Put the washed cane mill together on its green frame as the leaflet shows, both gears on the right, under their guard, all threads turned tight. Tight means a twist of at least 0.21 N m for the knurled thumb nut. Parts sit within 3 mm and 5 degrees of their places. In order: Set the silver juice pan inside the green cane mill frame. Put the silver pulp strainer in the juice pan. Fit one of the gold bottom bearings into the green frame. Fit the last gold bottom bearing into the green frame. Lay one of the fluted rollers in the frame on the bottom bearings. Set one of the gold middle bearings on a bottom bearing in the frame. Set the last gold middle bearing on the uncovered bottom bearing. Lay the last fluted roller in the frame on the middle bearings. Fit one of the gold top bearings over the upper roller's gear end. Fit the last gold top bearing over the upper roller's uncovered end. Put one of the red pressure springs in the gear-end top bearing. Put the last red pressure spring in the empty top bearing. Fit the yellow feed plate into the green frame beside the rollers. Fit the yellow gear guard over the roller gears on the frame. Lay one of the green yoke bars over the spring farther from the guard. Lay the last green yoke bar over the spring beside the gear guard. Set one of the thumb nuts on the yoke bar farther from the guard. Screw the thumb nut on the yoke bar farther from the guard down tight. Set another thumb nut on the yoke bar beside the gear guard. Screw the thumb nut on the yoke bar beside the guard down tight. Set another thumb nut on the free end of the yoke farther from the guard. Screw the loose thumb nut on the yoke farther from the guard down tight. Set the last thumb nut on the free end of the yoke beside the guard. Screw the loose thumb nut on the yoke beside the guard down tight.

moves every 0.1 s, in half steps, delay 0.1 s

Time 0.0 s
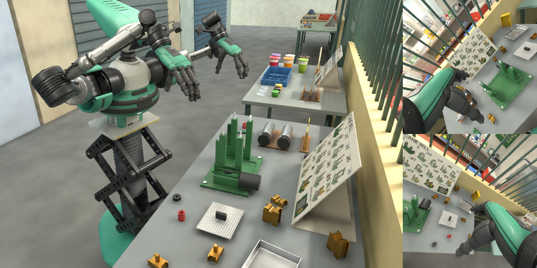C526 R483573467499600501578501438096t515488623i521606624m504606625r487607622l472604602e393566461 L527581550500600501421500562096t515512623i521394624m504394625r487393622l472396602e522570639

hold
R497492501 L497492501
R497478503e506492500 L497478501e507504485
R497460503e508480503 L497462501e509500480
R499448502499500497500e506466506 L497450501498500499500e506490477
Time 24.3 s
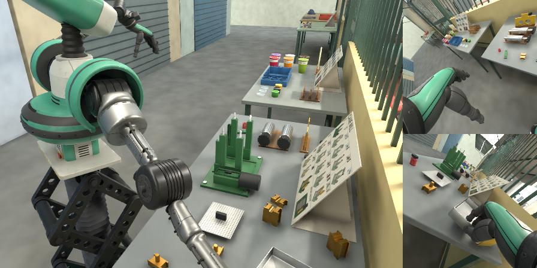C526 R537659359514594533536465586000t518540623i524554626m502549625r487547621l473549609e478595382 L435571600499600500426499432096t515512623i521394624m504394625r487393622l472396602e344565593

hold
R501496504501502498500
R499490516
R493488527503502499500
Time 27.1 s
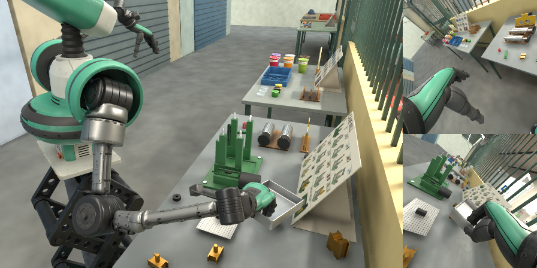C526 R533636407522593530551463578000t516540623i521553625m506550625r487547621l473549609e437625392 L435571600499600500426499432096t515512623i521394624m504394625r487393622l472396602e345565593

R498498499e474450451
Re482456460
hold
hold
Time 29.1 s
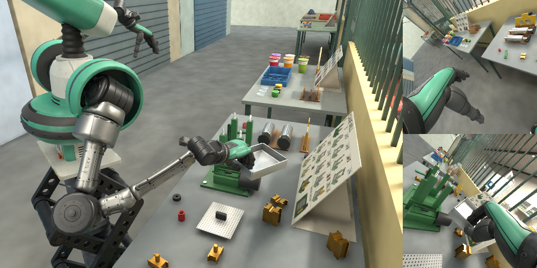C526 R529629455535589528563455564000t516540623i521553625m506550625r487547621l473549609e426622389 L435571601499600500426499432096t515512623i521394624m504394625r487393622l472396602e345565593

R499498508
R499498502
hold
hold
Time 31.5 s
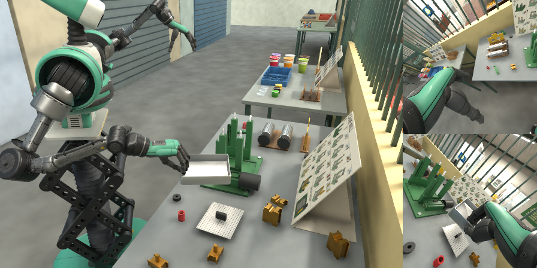C526 R483629450545589507586455523000t516540623i521553625m506550625r487547621l473549609e361622444 L474570622499600500402499478096t515512623i521394624m504394625r487393622l472396602e392565661

hold
hold
hold
hold
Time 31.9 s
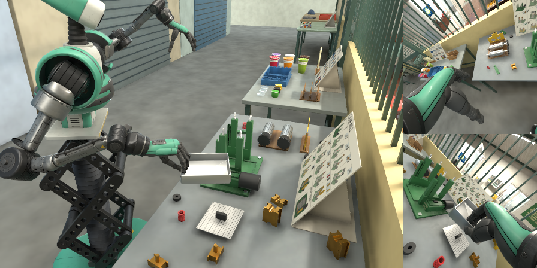C526 R483629451545589507586455523000t516540623i521553625m506550625r487547621l473549609e361622444 L474571623499600500402499478096t515512623i521394624m504394625r487393622l472396602e392565661

R514490509
R528478522500502500500
R546466539500504500500
R556460548498506499500
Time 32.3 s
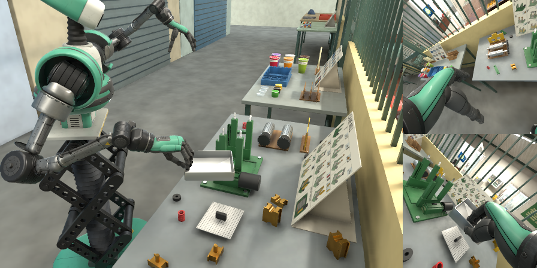C526 R488625455544589506587456522000t516540623i521553625m506550625r487547621l473549609e369625442 L474571623499600500402499478096t515512623i521394624m504394625r487393622l472396602e392565661

R559454556499506497500
R558452561499508497500
R553450568498510499500
R547452573498512499500
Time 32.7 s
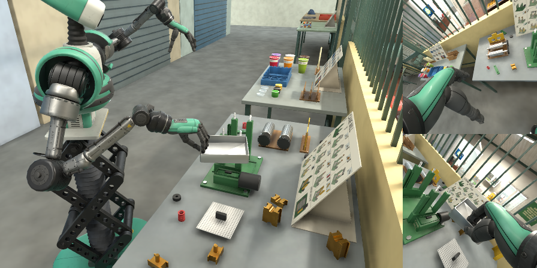C526 R501616468544590502588456518000t516540623i521553625m506550625r487547621l473549609e391629439 L474571622499600500402499478096t515512623i521394624m504394625r487393622l472396602e392565661

R542456577499512497500t493522490i498480490m499490494r502495498
R536462582499512497500
R532468587498514499500
R527474589500516500500
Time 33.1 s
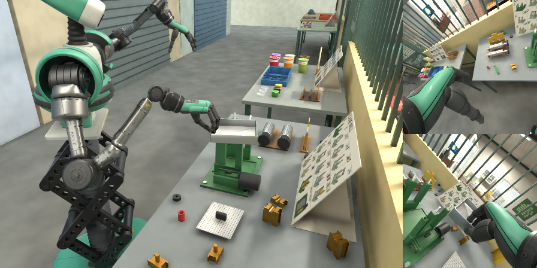C526 R509609485544590497590456509000t515539623i521553625m502549624r488547621l473549609e414630445 L474571622499600500402499478096t515512623i521394624m504394625r487393622l472396602e392565661

R521480594500514500500
R519488595498514499500
R516496596498512499500
R514504596498512499500
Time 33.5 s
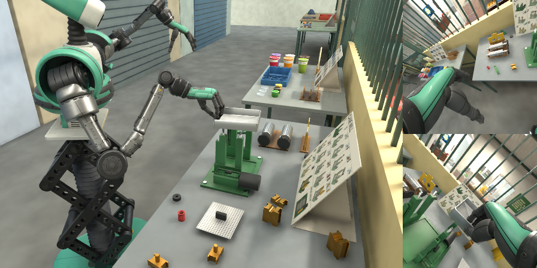C526 R513606505543590491590457500000t515539623i521553625m502549624r488547622l473549609e430630460 L474571623499600500402499478096t515512623i521394624m504394625r487393622l472396602e392565661

R511510592498510499500
R509514585501510498500
R507512568501506498500e527488540
R504508546500504500500e527482513
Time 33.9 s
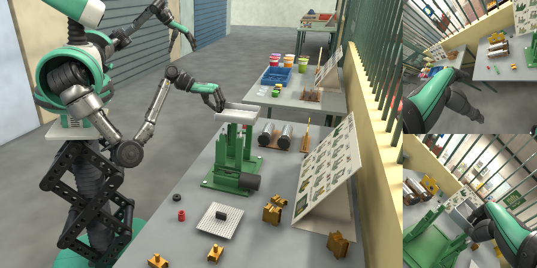C526 R516609523542590488590457494000t515539623i521553625m502549625r488547622l473549609e437628474 L474571623499600500402499478096t515512623i521394624m504394625r487393622l472396602e392565661

R503504522e518488502
hold
R499500502
hold
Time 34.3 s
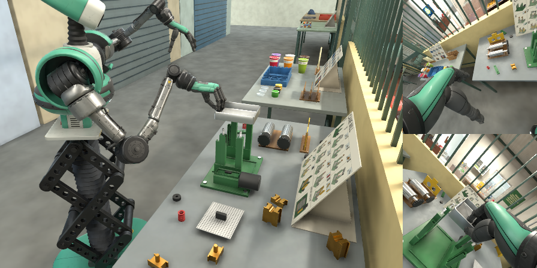C526 R516610526541590487590458493000t515539623i521553625m502549624r488547622l473549609e439627474 L474571623499600500402499478096t515512623i521394624m504394625r487393622l472396602e392565661

hold
hold
R500516500499502497500
R502536501
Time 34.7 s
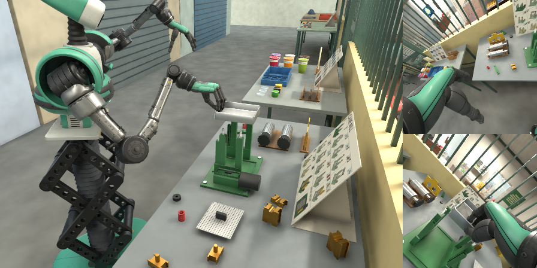C526 R516611526542590487590457492000t515539623i521553625m502549624r488547622l473549609e438627474 L474571623499600500402499478096t515512623i521394624m504394625r487393622l472396602e392565661

R502556501
R500568500501500498500
R498578499t494522490m503490494r501496498
R501580498
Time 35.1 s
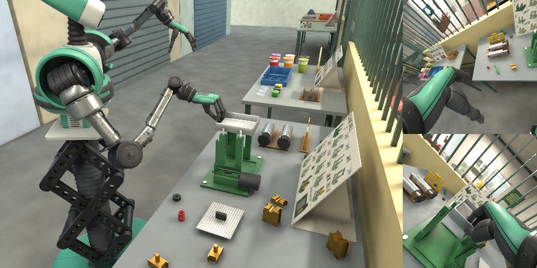C526 R516623526542590487590457492000t515539623i521553625m502549624r488547622l473549609e434630472 L474571623499600500402499478096t515512623i521394624m504394625r487393622l472396602e392565661

R500582500e471510480
R500582500e475508481
R500582500e475508485
R498580499e476510490
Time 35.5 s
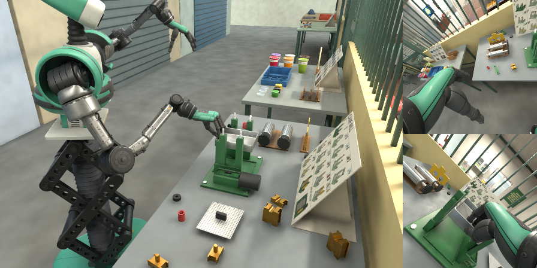C526 R517644526542590487590457492000t515539623i521553625m502549625r488547622l473549609e426633467 L474571623499600500402499478096t515512623i521394624m504394625r487393622l472396602e392565661

R498574499e481508494
R501568498
R500556500m503489493
R498546499
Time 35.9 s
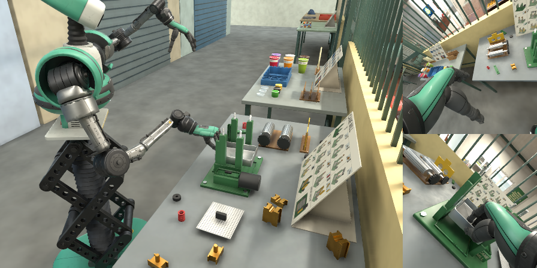C526 R517657526542590487590457492000t515539623i521553625m502549625r488547622l473549609e423634466 L474571623499600500402499478096t515512623i521394624m504394625r487393622l472396602e392565661

R498534499
R500526500m500491495
R500516500
R500506500
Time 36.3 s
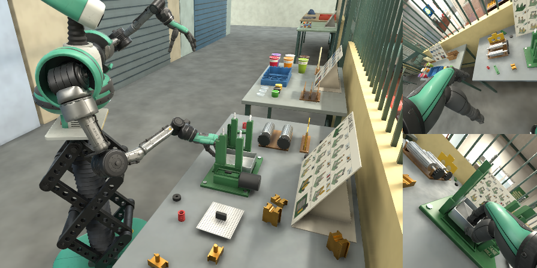C526 R517665526542590487590457492000t515539623i521553625m505550625r488547622l473549609e421635466 L474571623499600500402499478096t515512623i521394624m504394625r487393622l472396602e392565661

hold
R498500499
hold
hold
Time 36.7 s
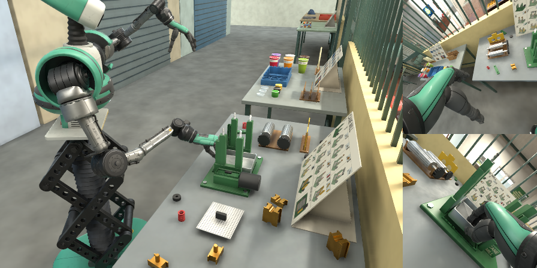C526 R516666526542590487590457492000t515539623i521553625m504550625r488547622l473549609e421635466 L474571623499600500402499478096t515512623i521394624m504394625r487393622l472396602e392565661

hold
R497502501499502496500
R496508501497504495500
R496514501
